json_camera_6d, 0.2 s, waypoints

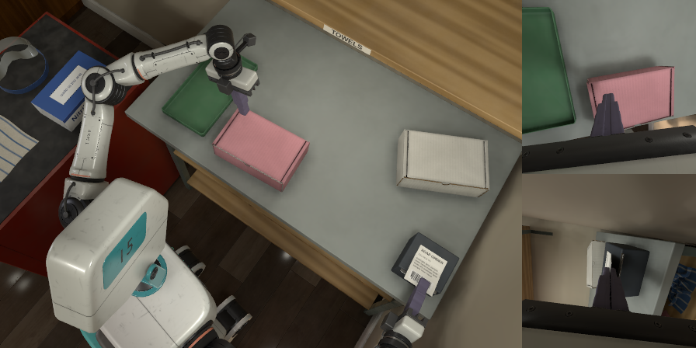R 394 271 1079, 54 -59 60, -20 61 77, 0. L -47 -180 1233, 17 46 87, 84 40 -38, 0. Base. Camera 1204, 0 -37 -93
{"right": {"position": [0.394, 0.271, 1.079], "rotation": [0.816, 0.537, -0.213, -0.198, 0.606, 0.770], "gripper": 0.000}, "left": {"position": [-0.047, -0.180, 1.233], "rotation": [0.521, -0.793, 0.316, 0.836, 0.398, -0.378], "gripper": 0.000}, "base": [0.000, 0.000, 0.000]}

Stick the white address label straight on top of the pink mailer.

{"right": {"position": [0.370, 0.218, 1.031], "rotation": [0.818, 0.534, -0.214, -0.194, 0.606, 0.771], "gripper": 0.000}, "left": {"position": [-0.047, -0.180, 1.232], "rotation": [0.519, -0.794, 0.315, 0.837, 0.399, -0.374], "gripper": 0.000}, "base": [0.000, 0.000, 0.000]}
